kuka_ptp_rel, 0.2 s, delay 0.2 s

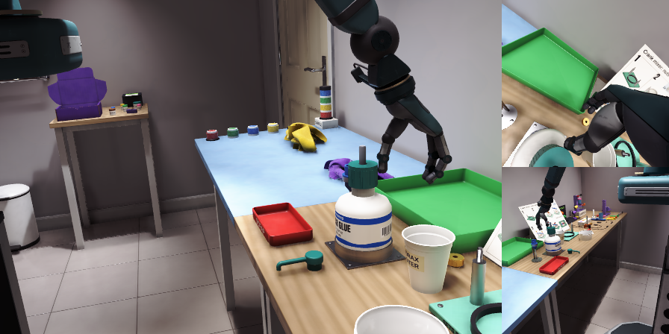R joints 9 69 75 14 3, 688 -83 157, -23 7 -97, 95 -20 -24, 66, tips 19 8 125, 21 89 126, 4 90 125. Torso joints 875. Base. Camera 265 -808 414, 19 94 -28, 97 -22 -7

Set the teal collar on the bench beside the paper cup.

PTP_REL {A1 -1.31, A2 -2.44, A3 6.92, A4 -8.12, A5 5.79}
GRIP(70.3)
SET_thumb({thumb_x -1.0, thumb_y -0.4, thumb_z 0.0})
